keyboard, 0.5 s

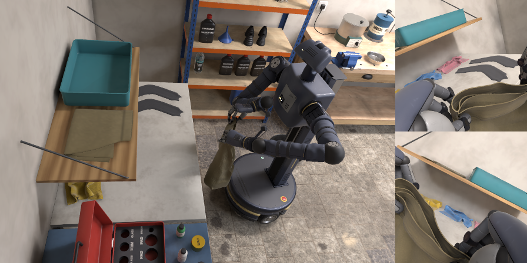R 344 1201 1205, -50 82 -28, -85 -53 -5, 0, tips 16 35 125, 22 50 126, 3 47 126, -12 47 122, -27 49 109. L 322 1196 1073, -14 87 47, 86 34 -38, 0, tips 23 -55 118, 21 -71 125, 5 -41 122, -12 -55 122, -27 -87 110. Base. Camera 2204, 10 73 68, 99 -13 0

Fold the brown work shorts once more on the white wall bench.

R> a10 f23 s4 e1 l1 L> a15 f23 s3 e2 l1
